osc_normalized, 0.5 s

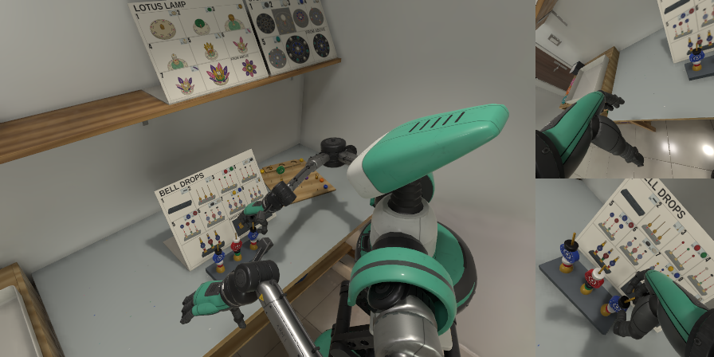R 485 -108 103, 2 1 -100, 97 -23 1, 20, tips 16 22 108, 17 71 108, 6 44 66, -10 42 58, -22 41 53. L 415 299 231, -1 0 -100, -100 0 1, 96, tips 15 12 123, 21 -106 124, 4 -106 125, -13 -107 122, -28 -104 102. Base. Camera 180 654 883, 26 -78 -56, -95 -31 0

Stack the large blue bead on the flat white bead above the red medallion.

[0.002, 0.000, 0.178, 0.000, 0.000, 0.000, 0.57, 0.000, 0.000, 0.000, 0.000, 0.000, 0.000, 0.000, -0.002, 0.023, 0.001, -0.005, 0.032, 0.002, -0.007, 0.027, 0.000, 0.000, 0.000, 0.000, 0.000, 0.000, -1.00, 0.000, 0.000, 0.000, 0.000, 0.000, 0.000, 0.000, 0.000, 0.000, 0.000, 0.000, 0.000, 0.000, 0.000, 0.000, 0.000, 0.000, 0.000]
